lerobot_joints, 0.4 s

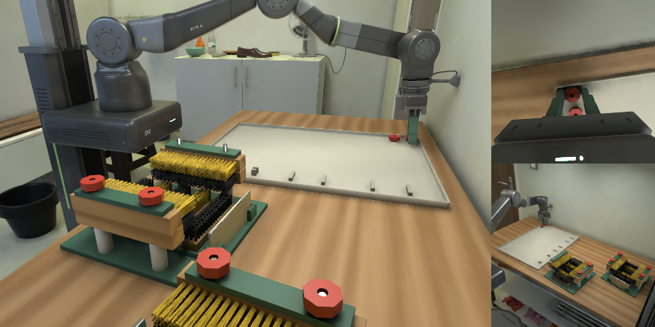R joints -16 83 18 -2 73 20, 836 150 20, 10 0 -100, -5 -100 0, 34. Torso joints 434. Base. Camera 693 -799 301, -30 88 -38, 95 32 -1
{"j1.pos": -16.2, "j2.pos": 83.3, "j3.pos": 18.4, "j4.pos": -1.9, "j5.pos": 72.8, "j6.pos": 19.7, "grip.pos": 31, "t1.pos": 434.5, "forward.pos": 0.0, "left.pos": 0.0, "turn_left.pos": 0.0}

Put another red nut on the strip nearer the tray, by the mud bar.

{"j1.pos": -16.2, "j2.pos": 83.3, "j3.pos": 18.5, "j4.pos": -1.9, "j5.pos": 72.9, "j6.pos": 19.8, "grip.pos": 13, "t1.pos": 434.5, "forward.pos": 0.0, "left.pos": 0.0, "turn_left.pos": 0.0}
